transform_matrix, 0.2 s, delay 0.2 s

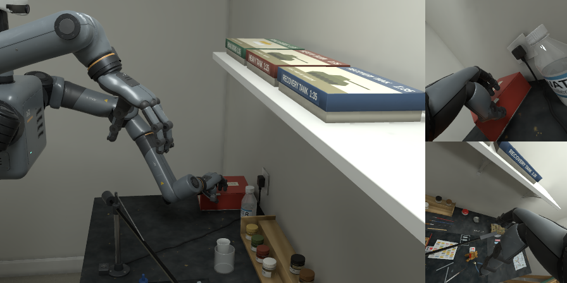R 449 -480 539, -1 -1 -100, 91 -42 0, 96, tips 17 -13 122, 29 106 123, 6 107 125, -18 107 121. L 715 259 85, 35 47 -81, -48 -65 -59, 39, tips 17 -17 124, 26 -75 125, 6 -71 124, -15 -77 121. Base. Camera 486 -1364 822, 11 94 -31, 99 -11 3
right matrix: 0.425 0.905 -0.009 0.449 0.905 -0.425 -0.011 -0.480 -0.014 -0.004 -1.000 0.539; gripper: 0.096; thumb: 0.017 -0.013 0.122; index: 0.029 0.106 0.123; middle: 0.006 0.107 0.125; ring: -0.018 0.107 0.121
left matrix: 0.802 -0.481 0.355 0.715 -0.597 -0.652 0.467 0.259 0.007 -0.586 -0.810 0.085; gripper: 0.039; thumb: 0.017 -0.017 0.124; index: 0.026 -0.075 0.125; middle: 0.006 -0.071 0.124; ring: -0.015 -0.077 0.121
base: 0.000 0.000 0.000

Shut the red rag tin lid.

right matrix: 0.425 0.905 -0.008 0.448 0.905 -0.425 -0.009 -0.481 -0.012 -0.003 -1.000 0.539
left matrix: 0.804 -0.481 0.351 0.665 -0.595 -0.655 0.466 0.228 0.006 -0.583 -0.812 0.147; gripper: 0.069; thumb: 0.017 -0.004 0.124; index: 0.027 -0.090 0.125; middle: 0.006 -0.090 0.125; ring: -0.016 -0.090 0.121
